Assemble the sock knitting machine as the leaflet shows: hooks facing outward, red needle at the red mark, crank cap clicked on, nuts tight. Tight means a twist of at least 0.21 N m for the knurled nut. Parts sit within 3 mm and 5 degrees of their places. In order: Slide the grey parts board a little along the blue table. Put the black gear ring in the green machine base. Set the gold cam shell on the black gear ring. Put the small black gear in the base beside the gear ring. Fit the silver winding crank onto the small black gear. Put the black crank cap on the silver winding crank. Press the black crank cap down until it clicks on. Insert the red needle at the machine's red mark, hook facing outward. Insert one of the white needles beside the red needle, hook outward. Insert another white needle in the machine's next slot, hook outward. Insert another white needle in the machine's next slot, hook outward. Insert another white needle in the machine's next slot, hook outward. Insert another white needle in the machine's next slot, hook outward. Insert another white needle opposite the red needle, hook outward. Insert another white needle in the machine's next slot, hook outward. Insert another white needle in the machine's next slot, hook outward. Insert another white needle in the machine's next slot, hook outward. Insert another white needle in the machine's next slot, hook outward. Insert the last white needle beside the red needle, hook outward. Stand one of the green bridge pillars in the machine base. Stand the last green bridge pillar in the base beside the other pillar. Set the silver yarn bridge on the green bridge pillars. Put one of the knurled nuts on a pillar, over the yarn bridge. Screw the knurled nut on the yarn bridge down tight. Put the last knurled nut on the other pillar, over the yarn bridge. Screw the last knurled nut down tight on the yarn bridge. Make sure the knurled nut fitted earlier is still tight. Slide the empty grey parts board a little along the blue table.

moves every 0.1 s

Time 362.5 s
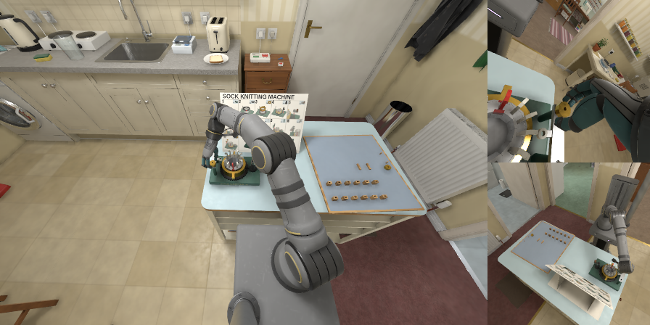C554 R467643354499600501454500411031t512518604i520561605m505562606e518576313

R503500500499466499500
hold
hold
hold
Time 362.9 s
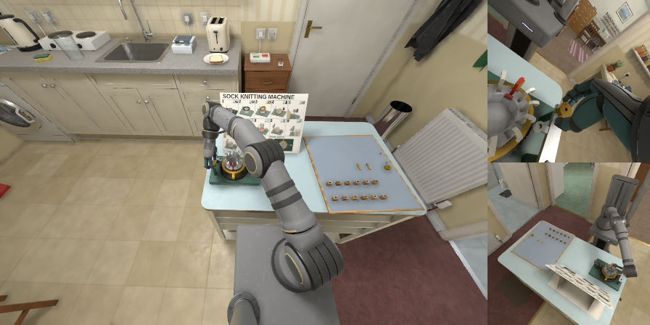C554 R467643354500600500473500404031t512518604i520561605m505562606e514584316

hold
R501499500500502500500t501504500i500496500m500495499
R501499500500504500500t501505500i500495500m500494499
R501499500500507501500i500495500m500494500
R501499500500511501500i500498500m500499500
